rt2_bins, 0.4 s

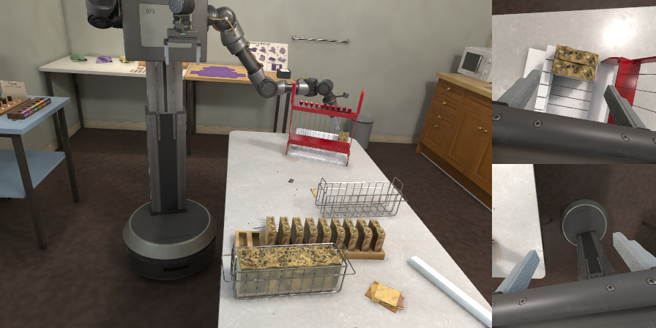R 312 44 494, 0 0 -100, 0 -100 0, 110. L 247 857 173, 27 38 -88, 83 -56 0, 96. Base. Camera 1721 -131 750, -85 29 -44, 29 96 7

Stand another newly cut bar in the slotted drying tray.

0 128 128 128 128 128 128 0 138 140 97 128 128 128 33 128 128 128
